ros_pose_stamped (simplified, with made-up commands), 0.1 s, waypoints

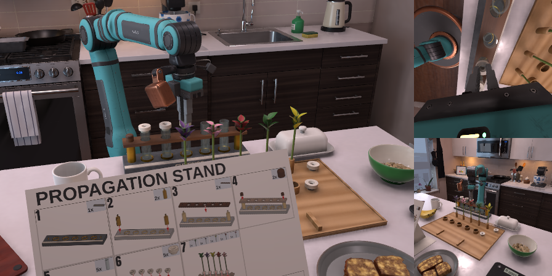R 396 181 139, 1 1 -100, 85 53 1, 15. Camera 1488 79 582, -90 14 -42, 15 99 -1
pose: {position: {x: 0.3957, y: 0.1811, z: 0.1394}, orientation: {x: 0.482, y: 0.876, z: 0.005, w: 0.001}}
gripper: {position: 0.0147}

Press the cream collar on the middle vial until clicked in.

pose: {position: {x: 0.3949, y: 0.1806, z: 0.1257}, orientation: {x: 0.482, y: 0.876, z: 0.005, w: 0.000}}
